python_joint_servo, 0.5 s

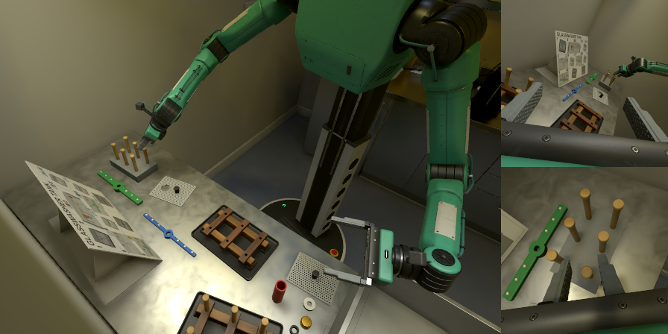R joints 26 46 -52 85 11 -62 -96, 624 -449 143, 50 -38 -78, -61 -79 0, 36. L joints -15 23 24 101 109 -73 114, 466 361 317, 57 -82 -11, -77 -57 29, 110. Torso joints 902. Base. Camera 844 482 848, -49 -55 -68, -79 61 7
right.servo_j([0.455, 0.809, -0.909, 1.477, 0.185, -1.090, -1.676])
right.gripper.move(0.036)
left.servo_j([-0.256, 0.398, 0.419, 1.760, 1.897, -1.278, 1.995])
left.gripper.move(0.110)
torso.move(0.902)
base.move(0.000, 0.000, 0.000)

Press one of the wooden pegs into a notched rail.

right.servo_j([0.442, 0.740, -0.931, 1.342, 0.127, -0.999, -1.648])
